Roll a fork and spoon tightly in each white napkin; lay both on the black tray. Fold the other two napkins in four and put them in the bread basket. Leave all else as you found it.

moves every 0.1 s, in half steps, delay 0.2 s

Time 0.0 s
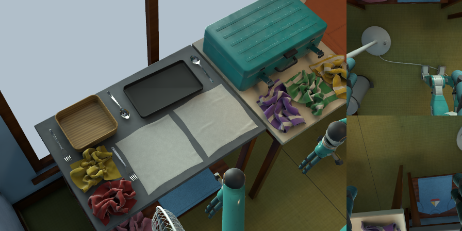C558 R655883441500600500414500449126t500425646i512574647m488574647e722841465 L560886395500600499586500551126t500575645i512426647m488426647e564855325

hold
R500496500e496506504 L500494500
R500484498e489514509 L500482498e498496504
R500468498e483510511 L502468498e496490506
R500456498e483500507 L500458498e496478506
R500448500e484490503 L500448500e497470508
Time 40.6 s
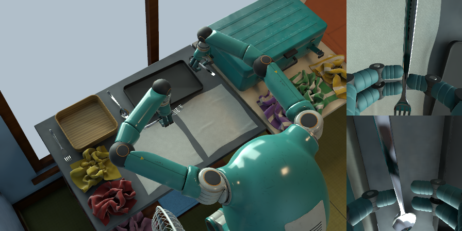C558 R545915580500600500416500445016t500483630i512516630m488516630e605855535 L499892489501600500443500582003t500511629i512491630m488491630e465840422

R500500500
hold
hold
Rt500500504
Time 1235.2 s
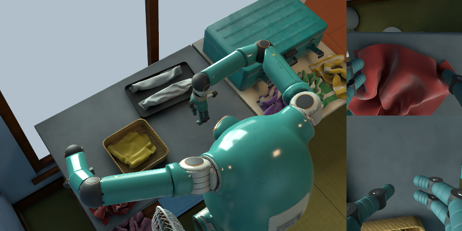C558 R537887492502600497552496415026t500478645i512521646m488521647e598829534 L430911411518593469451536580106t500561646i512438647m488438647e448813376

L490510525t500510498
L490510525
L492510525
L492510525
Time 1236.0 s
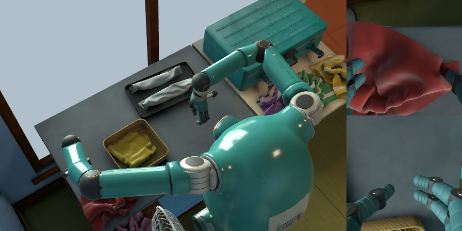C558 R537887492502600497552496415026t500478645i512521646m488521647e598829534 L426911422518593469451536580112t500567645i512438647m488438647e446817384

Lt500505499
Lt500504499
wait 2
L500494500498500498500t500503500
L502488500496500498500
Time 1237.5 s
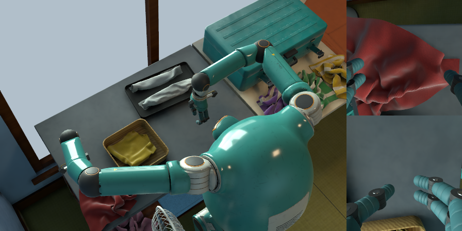C558 R537887492502600497552496415026t500478645i512521646m488521647e598829534 L425907424519593468452537579109t500564646i512438647m488438647e446817386

L494502502512510503500t500493500i500511500m500511500
L494502502512512505500t500495500i500511500m500512500
L494504502512512505500t500495500i500511500m500512500
L494504502512512505500t500493500i500512500m500512500
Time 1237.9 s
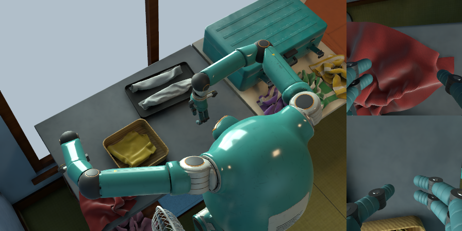C558 R537887492502600497552496415026t500478645i512521646m488521647e598829534 L424907425515595473456531584087t500554646i512449647m488449647e447815383

L492502503510512505500t500492500i500505500m500505500
L492502503512512503500t500491500i500505500m500505500
L494504502512512503500t500492500i500503500
L494502500512510505500t500501500i500502500
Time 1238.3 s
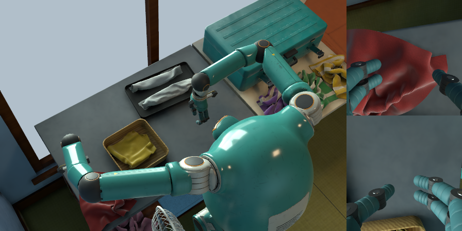C558 R537887492502600497552496415026t500478645i512521646m488521647e598829534 L422908425510597479463523590068t500547646i512462647m488462647e447814380

L492502501512510505500t500495499i500508499m500507499
L492502503512512505500t500497500i500501500m500501500
L492502503512512505500t500492499i500505499m500505499
L494502502512512503500t500483497i500510498m500510498
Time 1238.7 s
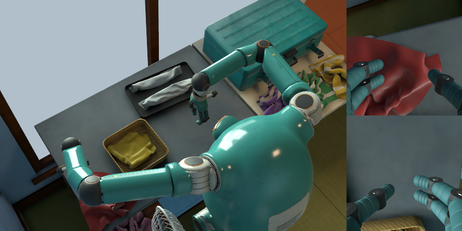C558 R537887492502600497552496415026t500478645i512521646m488521647e598829534 L420908426505599488470513594060t500542646i512464647m488465647e448812376

L494504502512510503500t500499500i500498500m500498500
L494502502510508505500
L496502502506506502500
L498502500502504500500
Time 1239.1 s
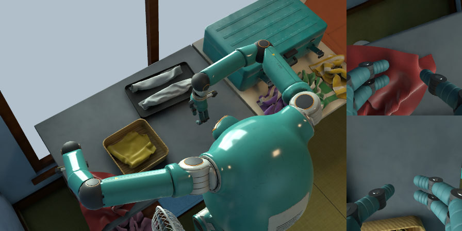C558 R537887492502600497552496415026t500478645i512521646m488521647e598829534 L419909427502600496478504597039t500529644i512472645m488472645e449811373

Lt500501500
hold
hold
L502508500
L502516500
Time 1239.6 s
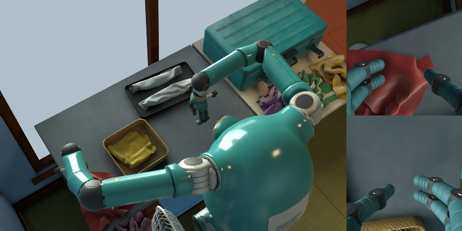C558 R537887492502600497552496415026t500478645i512521646m488521647e598829534 L418909427501600499481502598054t500536645i512465646m488465646e449811372

L500522500502500500500
L500520500
L500520500
L500518500
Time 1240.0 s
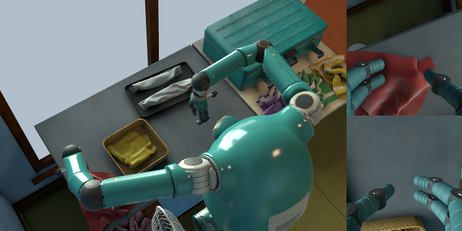C558 R537887492502600497552496415026t500478645i512521646m488521647e598829534 L418912427501600499481501598054t500536645i512465646m488465646e449812373

L500512500
hold
hold
hold
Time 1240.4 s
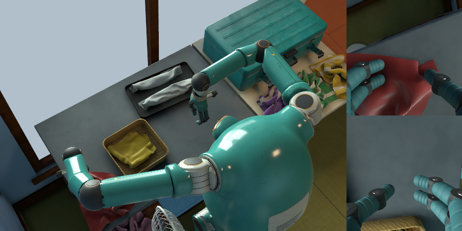C558 R537887492502600497552496415026t500478645i512521646m488521647e598829534 L418916427501600499481501598054t500536645i512465646m488465646e448814374

hold
L500502500
hold
L500504500
hold
L500502500
L500502500
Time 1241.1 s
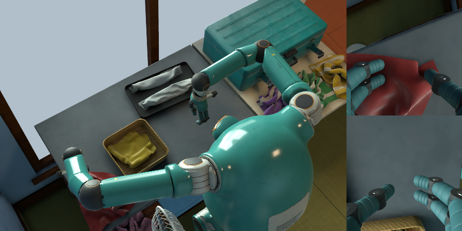C558 R537887492502600497552496415026t500478645i512521646m488521647e598829534 L418916427501600500481501598054t500536645i512465646m488465646e448814374

hold
hold
hold
hold
